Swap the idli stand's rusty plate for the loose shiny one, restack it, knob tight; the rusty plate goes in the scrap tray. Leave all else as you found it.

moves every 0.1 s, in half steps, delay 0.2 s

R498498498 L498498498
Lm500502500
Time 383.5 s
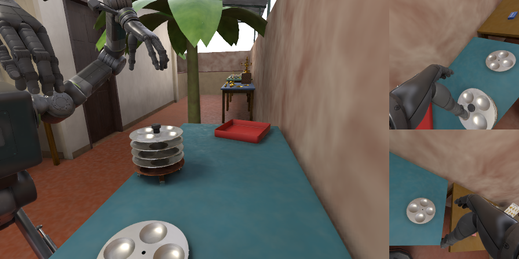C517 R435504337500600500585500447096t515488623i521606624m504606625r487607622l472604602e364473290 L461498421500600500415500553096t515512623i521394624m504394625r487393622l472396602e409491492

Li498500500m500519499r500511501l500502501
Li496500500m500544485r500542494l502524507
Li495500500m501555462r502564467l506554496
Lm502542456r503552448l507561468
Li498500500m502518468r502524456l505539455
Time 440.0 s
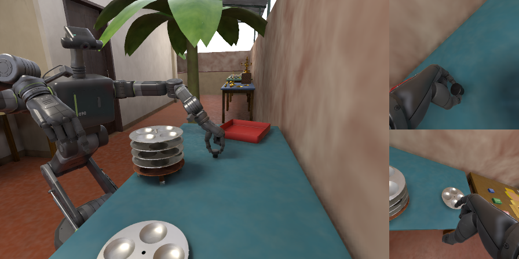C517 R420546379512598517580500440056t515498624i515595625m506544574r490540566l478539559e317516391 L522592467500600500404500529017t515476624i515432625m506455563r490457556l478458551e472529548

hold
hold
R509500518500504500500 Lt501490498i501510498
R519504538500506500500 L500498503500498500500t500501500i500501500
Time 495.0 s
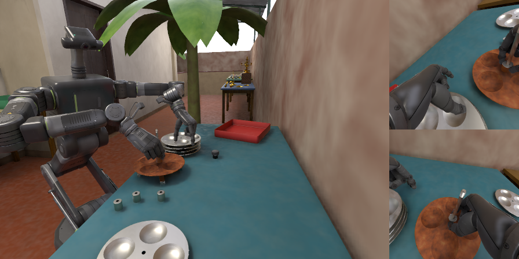C517 R463579435525591534580500440007t515532624i516564625m506544569r490540561l479540555e359541399 L487578467487598483420500560057t515502625i515405626m506456574r490460566l479461559e472532570

R498398501m500500497r500501497l500500498
R498398501
R497398500m500501497l500501498
R499402498
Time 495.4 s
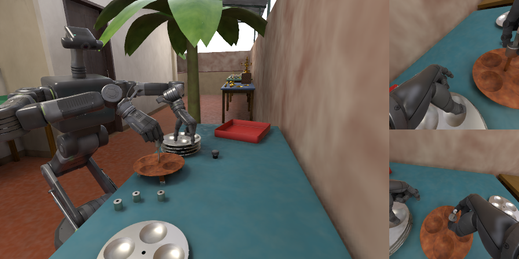C517 R463560435525591534580500440007t515532623i516565625m506544565r490541558l479540553e361532398 L487578467487598483420500560057t515502625i515405626m506456574r490460566l479461559e472532570

R504418495500502500500r500501499
R509446486500504500500
R522488469500506500500
R536526451500508500500t503514496r499502499l500501500
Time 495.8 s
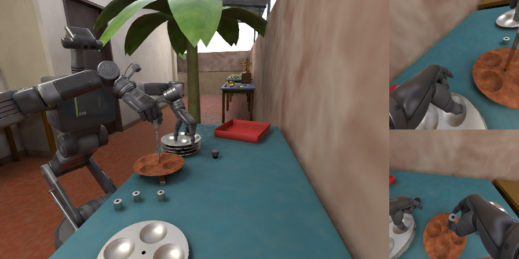C517 R464545434525591533579500439007t515532623i516565625m506545563r490541556l478541551e363524400 L487578467487598483420500560057t515502625i515405626m506456574r490460566l479461559e472532570

R546556438500512500500
R551570432500514497500
R551576432500516497500
R550580433499516498500
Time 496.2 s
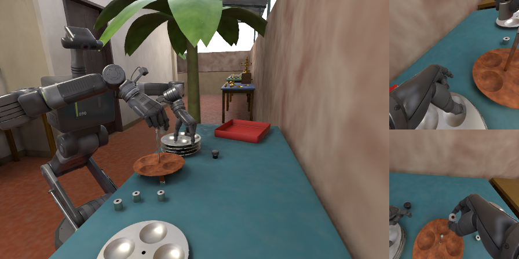C517 R473554422527591532575501434007t516532624i516565625m506545563r490543556l478542551e366528401 L487579467487598483420500560057t515502625i515405626m506456574r490460566l479461559e472532570

R549582436499516498500
R547586440499516498500
R546590441499514498500
R541590445499514498500
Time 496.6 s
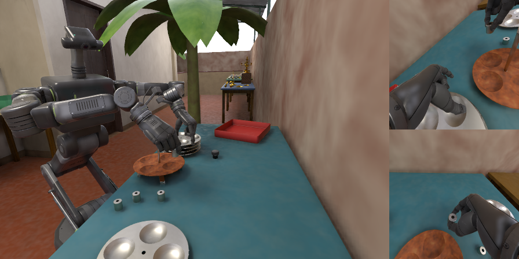C517 R484571409531591529567501426007t516532624i516565625m506545563r490543556l478542551e373535406 L487578467487598483420500560057t515502625i515405626m506456574r490460566l479461559e472532570

R527590460499510498500
R514584479499506498500
R504562492
R499538498
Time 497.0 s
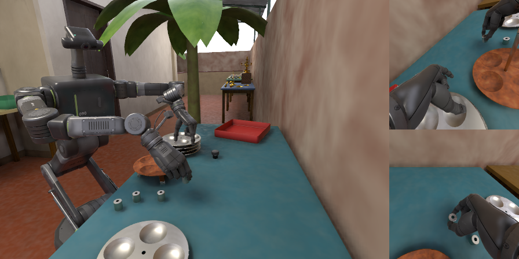C517 R490589400533591527562501422007t516532624i516565625m506545563r490543556l478542551e379543412 L487579467487598483420500560057t515502625i515405626m506456574r490460566l479461559e472532570

R497516500
hold
hold
hold
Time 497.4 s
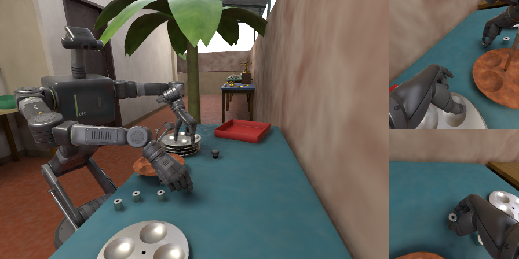C517 R491594400533591526562500422007t516532624i516565625m506545563r490543556l478542551e380546413 L487578467487598483420500560057t515502625i515405626m506456574r490460566l479461559e472532570

Rt501507498i501493498 L488490484502502496500
R497498500500498500500t499500500i500499500 L476486468505502494500
R497498500500500500500t500499500i500501500 L468494454508504491500
R496496498t500499500i500502500 L469512455510504493500
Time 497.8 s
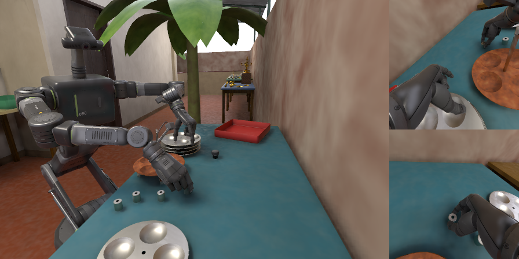C517 R491594400533591526562500422009t516531624i516565625m506545563r490543556l478542551e380546413 L485577464489598485420501561057t515502625i515405626m506456574r490460566l479461559e473531566

R492482496500502500500t500498500i500502500 L478528467510504493500
R485466494t500501500i500499500 L488536484508504494500
R475450494498498501500t500494500i500505500m500500501r500499501l500500501 L495526496
R466446495497496502500t500495500i500503500m500499505r500498504l501498503
